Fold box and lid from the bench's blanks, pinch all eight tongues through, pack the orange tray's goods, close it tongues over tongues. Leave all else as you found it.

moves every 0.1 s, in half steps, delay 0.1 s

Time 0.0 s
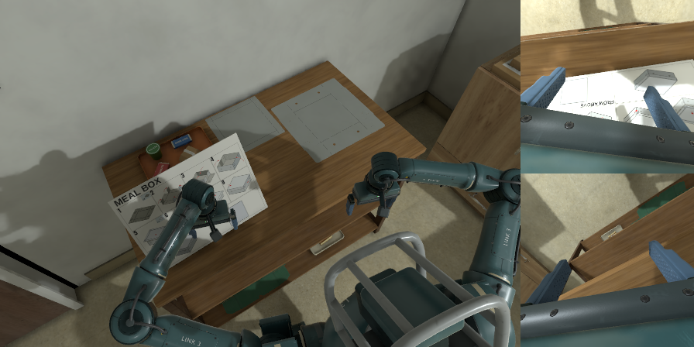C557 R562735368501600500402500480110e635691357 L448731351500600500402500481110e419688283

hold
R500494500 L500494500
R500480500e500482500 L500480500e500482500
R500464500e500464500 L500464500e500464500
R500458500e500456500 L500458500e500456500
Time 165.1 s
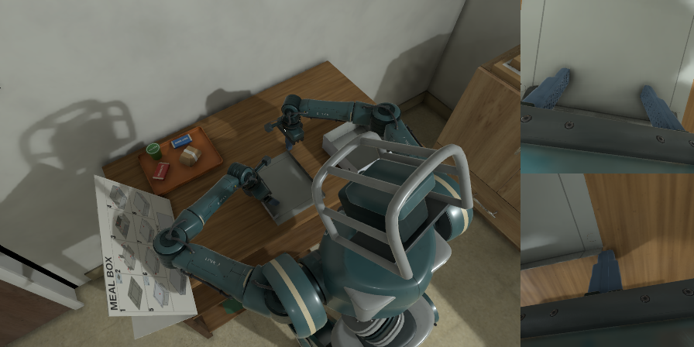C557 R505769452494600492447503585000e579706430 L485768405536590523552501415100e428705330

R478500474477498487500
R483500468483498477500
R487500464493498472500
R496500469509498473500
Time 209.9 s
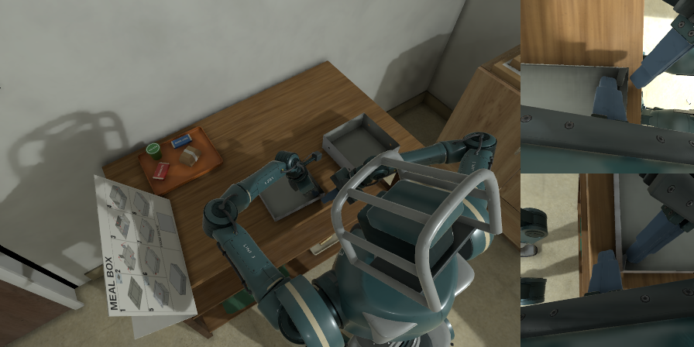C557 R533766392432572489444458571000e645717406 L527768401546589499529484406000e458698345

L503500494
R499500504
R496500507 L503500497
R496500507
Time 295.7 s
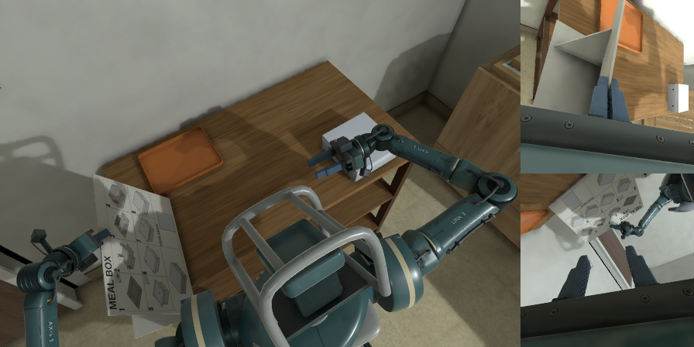C557 R520707386408516464530467411050e626694355 L379706341513567573581450531003e388699234

L500474500
hold
L502498501
hold
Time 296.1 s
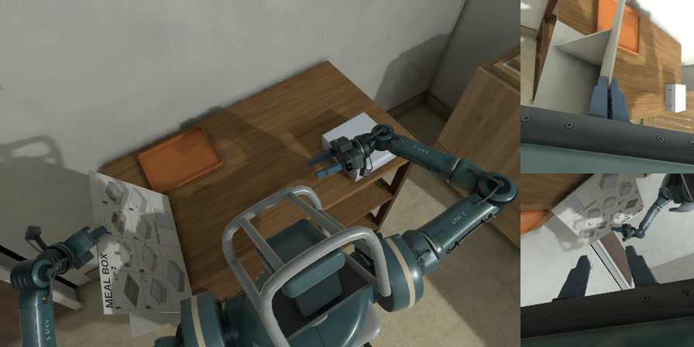C557 R520707386408516464530467410050e626694355 L378702341513567573581450531003e386699236

hold
hold
L508498510501508498500
L517496522501518498500
L523494532501524498500
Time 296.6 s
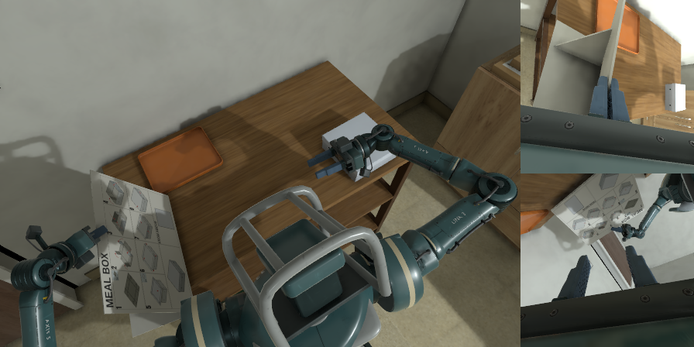C557 R520707386408516464530467410050e626694355 L379702342515566573582450529003e386699237

L527492537503526499500
L531494542502530501500
L534494544500534500500
L535496547501534498500
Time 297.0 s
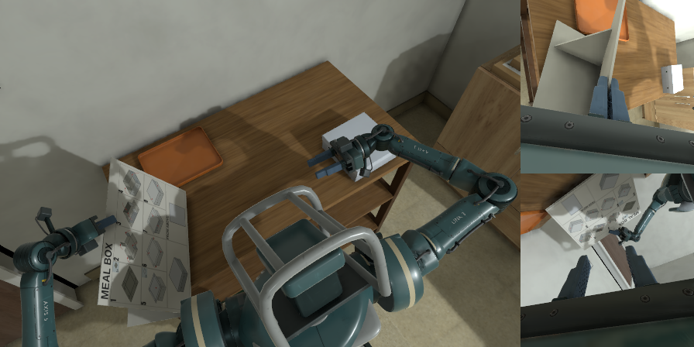C557 R520707386408516464530467410050e626694355 L385701349529566569586450512003e381699246

L539496549503534499500
L542498551503536499500
L544498554501540498500
L546500555501540498500
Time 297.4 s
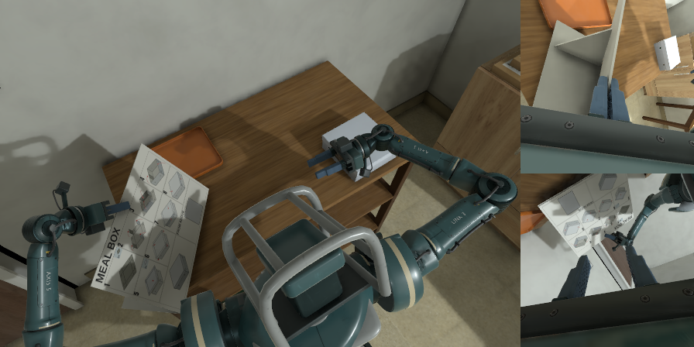C557 R520707386408516464530467410050e626694355 L392701358544566561586450492003e376698262

L547500554500538500500
L548500552501538498500
L550502553501540498500e507492597
L549506550501538498500e512490589
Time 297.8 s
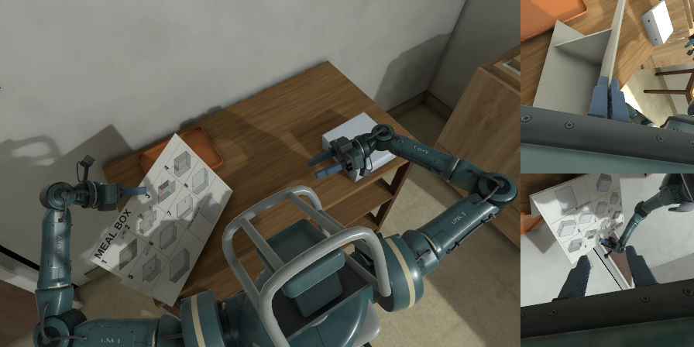C557 R520707386408516464530467410050e626694355 L403701371562566542579450464003e375698282

L549506548502536501500
L546506544502534501500
L544504543501534498500
L542506539499530497500
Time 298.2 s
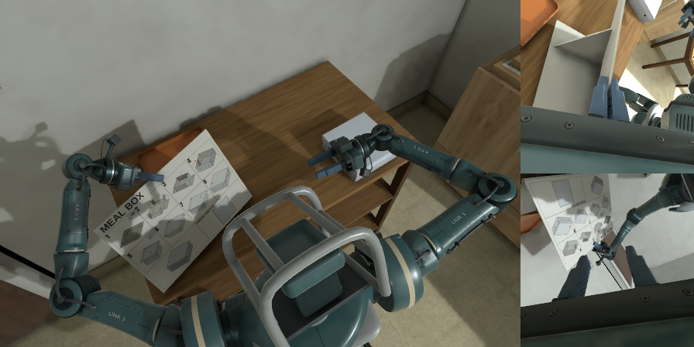C557 R520707386408516464530467410050e626694355 L413703382571567524566451443003e378696301

L540508535500528500500
L534506529500524500500
L527504525501520498500
L517506515
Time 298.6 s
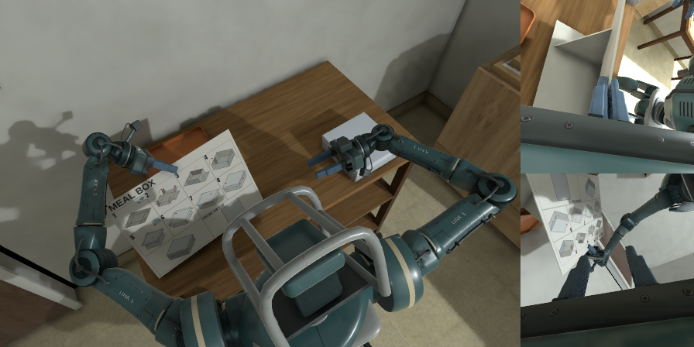C557 R520707386408516464530467410050e626694355 L421705390574566508552450430003e385695316

L507510504498502499500
L498512499
L498514499
L500510500
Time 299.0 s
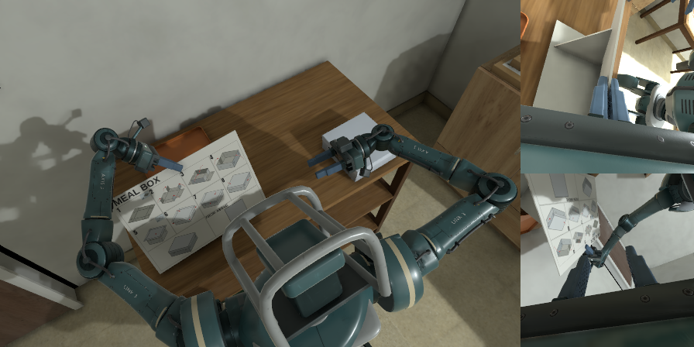C557 R520707386408516464530467410050e626694355 L423707391575566504548450428003e387696319

L500502500498502499500
hold
L500498500
hold
